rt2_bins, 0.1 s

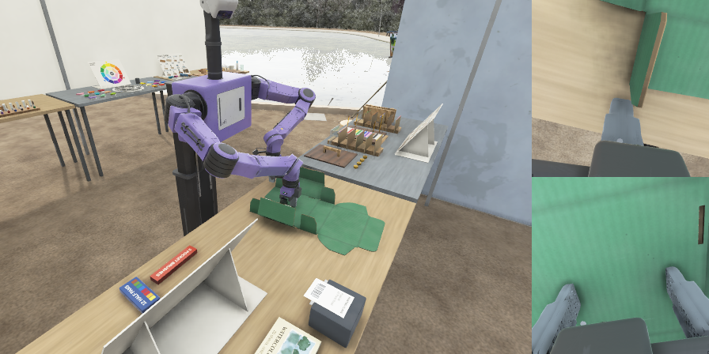R 444 -56 795, 1 0 -100, 0 -100 0, 90. L 277 109 814, 0 0 -100, 0 -100 0, 0. Base. Camera 833 -1007 1514, -41 77 -48, 88 48 3

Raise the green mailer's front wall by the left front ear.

0 128 128 128 128 128 128 10 128 128 128 128 128 128 255 128 128 128
